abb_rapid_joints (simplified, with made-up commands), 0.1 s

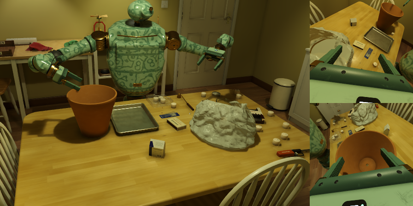R joints 74 58 -45 67 -94 120 -119, 542 -347 279, 1 85 -53, 100 0 1, 110. L joints -12 67 51 118 -93 95 -65, 408 379 320, 46 -67 -58, -82 -58 1, 110. Torso joints 265. Base. Camera 1880 -205 810, -89 17 -43, 17 98 4
T_ROB_R: MoveAbsJ [74.3,58.3,-45.1,66.7,-93.7,119.5,-118.8], v10, fine, tool0;
T_ROB_R: g_MoveTo 110.0;
T_ROB_L: MoveAbsJ [-11.8,66.6,50.6,117.9,-92.5,95.5,-65.0], v10, fine, tool0;
T_ROB_L: g_MoveTo 110.0;
Set_torso [265.3];
Set_base [0.0,0.0,0.0];

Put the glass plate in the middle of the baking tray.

T_ROB_R: MoveAbsJ [74.2,58.4,-45.0,66.8,-93.7,119.4,-118.7], v300, fine, tool0;
T_ROB_L: MoveAbsJ [-11.9,66.5,50.7,117.9,-92.5,95.6,-65.1], v300, fine, tool0;
Set_base [-6.4,36.6,1.7];
